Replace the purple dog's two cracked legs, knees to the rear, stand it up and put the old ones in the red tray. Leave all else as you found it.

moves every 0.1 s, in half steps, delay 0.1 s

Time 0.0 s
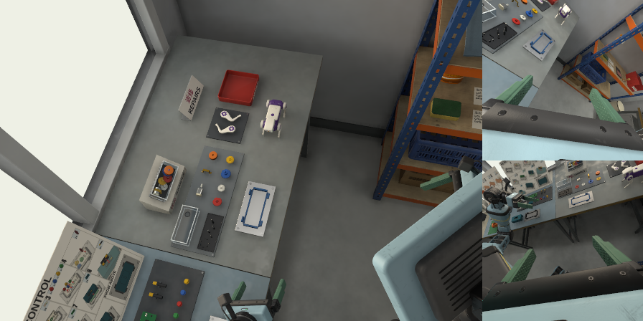C563 R584759341427568496513520597110e665772387 L486801308530555578590457495110e487827214

hold
R500496500 L500496500e498492494
R502486499e499488498 L500486500e496472483
R502472499e498476497 L500472500e495452475
R501460497e498466497 L501460497501500502500e495438475
R501452497501500502500e497456495 L499450498e494432477
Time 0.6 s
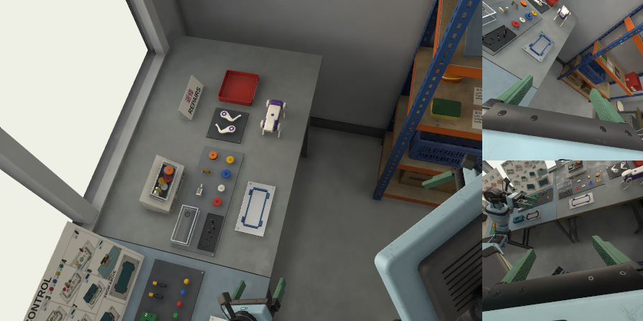C563 R585753341427568496513520597110e665767386 L486795307530555578591458495110e485818210

R502444499e498452494 L500444500e492428481
R500448500e500454493 L500448500e495436486
R500456500e503458493 L500454500e499444488
R500458500e506458494 L500458500e502446489
R502456499e507456493 L500456500e504446488
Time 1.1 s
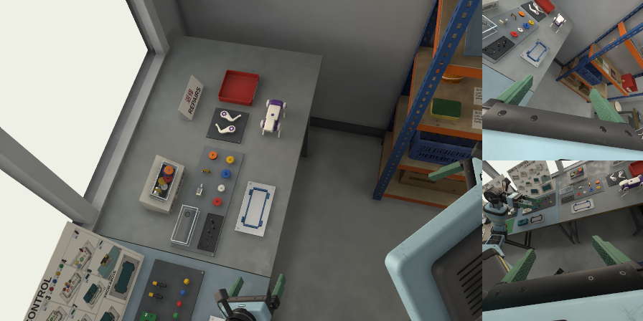C563 R585740340426567496513519597110e665755384 L486782307530555578591458495110e484801207

R502454499503500501500e509452492 L500452500501500502500e503442486
R502454499e509454489 L500454500e503442486
R500454500e509456489 L501454497e504442488
R500456500e511456488 L501456497e504442488
R500460500e513458487 L500458500e504442488
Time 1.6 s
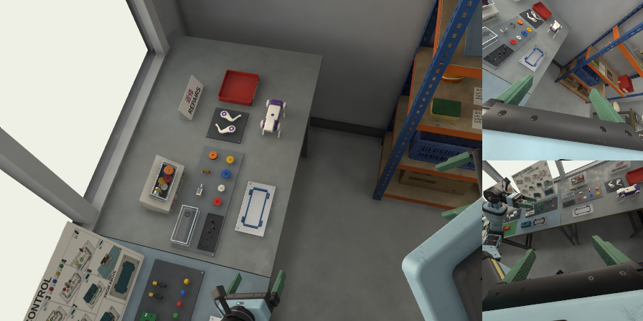C563 R585728340426567497512518598110e667745382 L486770307530554579591459494110e485788204

R500462500e514462485 L500462500e507444488
R500464500e515462483 L500464500e508444487
R499472503497500499500e519470482 L498474501e510446486
R496488505e516482484 L498490501499500498500e508458487
R496500508499500498500e507496493 L498504501496500498500e503476491
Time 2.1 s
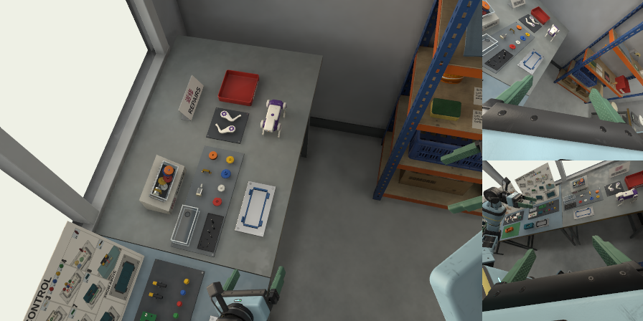C563 R585719340426567496513519597110e672734377 L486761307530554578591458494110e487771200

R498506504499500498500 L498508501e499492496
hold
hold
hold
R500498500500500500460 L509502506501502502460
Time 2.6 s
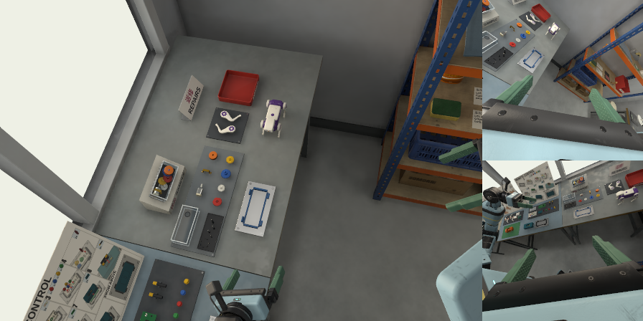C563 R584720341427568496513520597110e672735377 L486762308531555578590457495110e487770200

R499500503500502500460 L521510517502506503460
R494506509500504500460 L541520535503512505460
R490516517502506499460 L560530549504516507468
R483528528502510496460 L579542563506522508500
R477538537502514496471 L591550571505524511500
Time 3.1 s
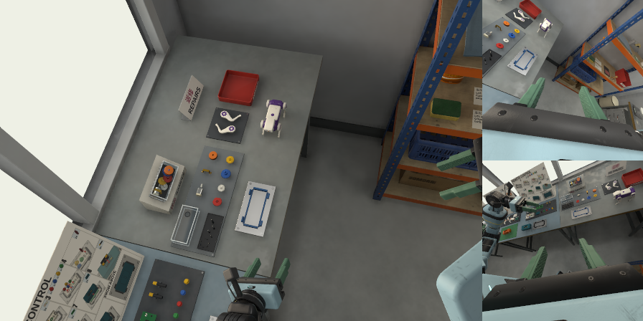C563 R582724344428569500518519597048e672736377 L499769318537555575591462482064e487776209

R471546543504518495500 L599552575503524512500
R468548546504520495500 L601552574505522514500
R468550546504522495500 L601552571505522514500
R468552546506522494500 L601554571505520514500
R468550546507522496500 L601554571503518515500
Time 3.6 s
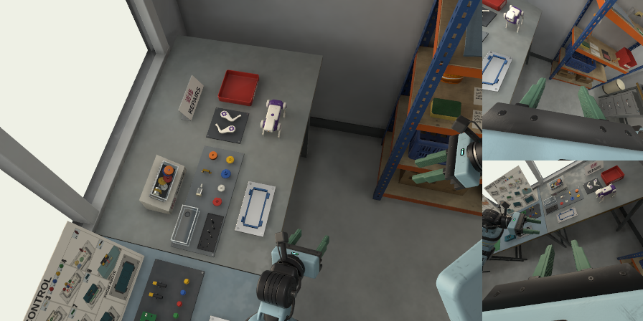C563 R574737357433572515536514592034e668741378 L525784338545557568589475462064e492788231

R468550546507522496500 L602554569503516515500
R467550544507522496500 L603552566503516515500
R468550541507522496500 L604554565501516516500
R468550541507524496500 L604554565501514516500
R468550541507524496500 L604554565500512514500
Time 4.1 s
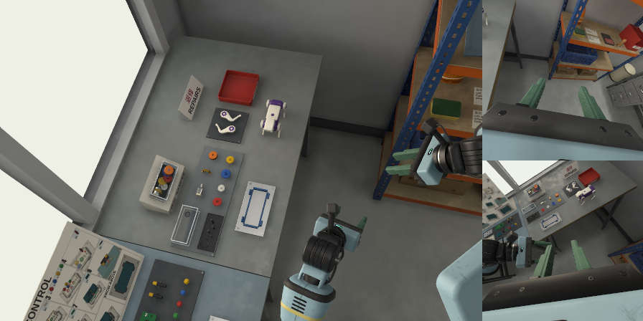C563 R565751369441574532555507583034e662745377 L554798356547563562585488449064e504795254

R469548540509522496500 L603554563500510514500
R471544536509520496500 L601552560501510516500
R477538530508518497500 L590546550500510514500
R483528521508514497500 L573538540498506511500
R489518512505508497500 L550528527498504508500
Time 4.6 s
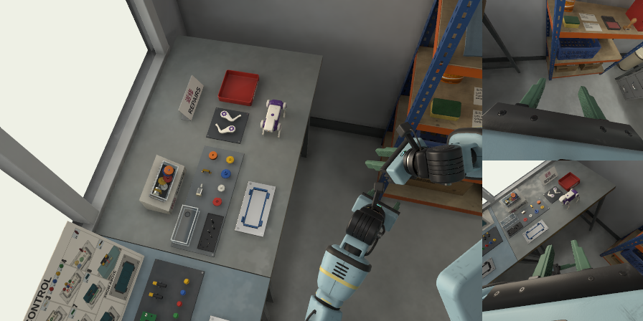C563 R558762378450573547569500573034e654749376 L579811370544569558581499441064e521796272

R494508506502504499500 L530516516
R497502502 L512506507501500502500
L504502502
hold
hold
hold
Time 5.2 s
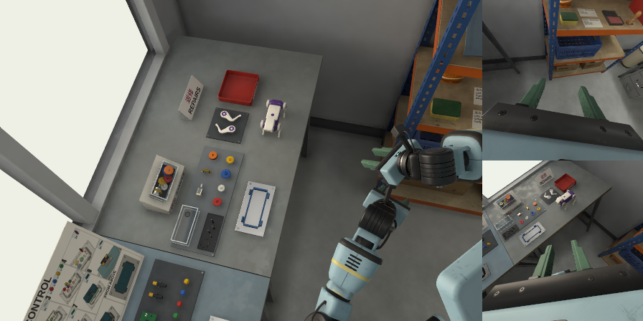C563 R557763379452573549570499572034e653749376 L583813372543570558580500440064e524796275

B507499505
B519498513
B534496523
B546495531
B555495538
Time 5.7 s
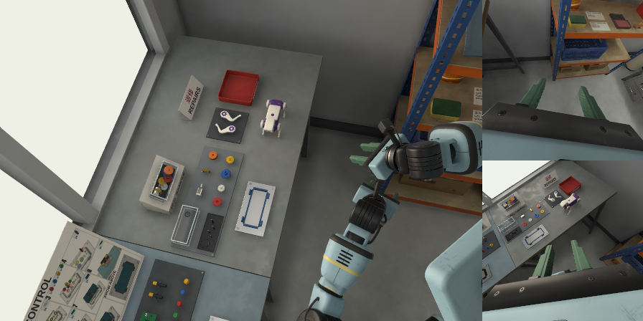C563 R544762386449573546565499576034e640749389 L570813381539570560584501445064e517796280

B560494541
B562494543
B561494542
B556495539
B548496533
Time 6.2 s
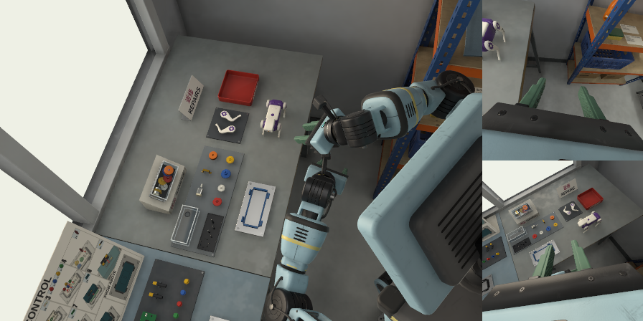C563 R508763401442573537553499585034e602749419 L534813401529570565591500459064e498796292

B537497526
B524497517
B511498508
B507497503
B515492504
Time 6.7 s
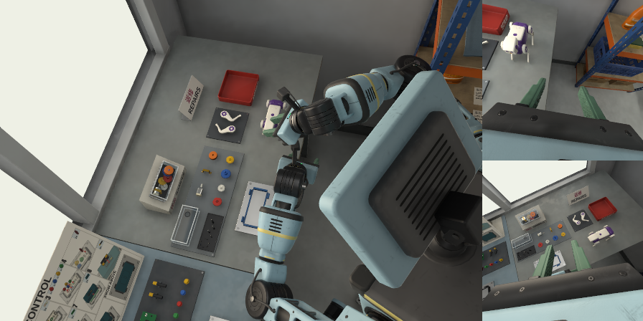C563 R494763405440573534548499588034e587749428 L520813406526570567593500464064e490796296

B529486508
L494506509 B542481513
B551477516
B556475517
B557475517
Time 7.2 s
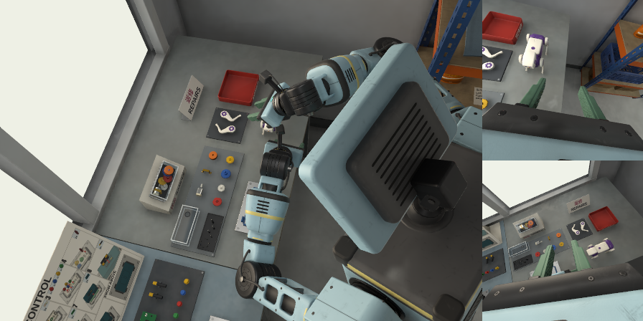C563 R479763423439573531544499590034e571749450 L505813425522570568595500468064e480797314

B554476516
B548478515
B540481512
B529486509
B516493505
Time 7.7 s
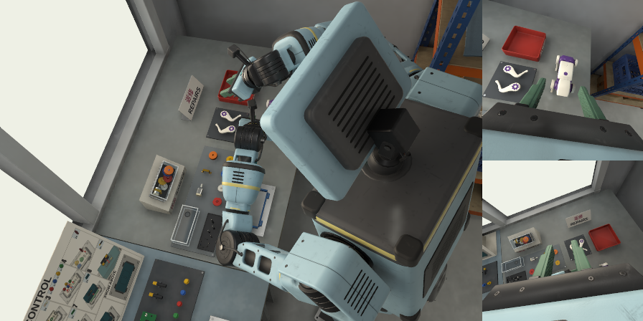C563 R462763441437573528540499592034e554749471 L488813444519570569596500473064e469796330

hold
hold
hold
hold
hold
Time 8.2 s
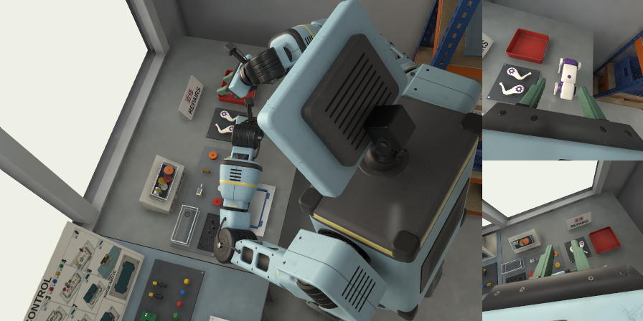C563 R461763441437573528539499592034e551749474 L487813445519570569596500473064e467796332

hold
hold
hold
hold
hold
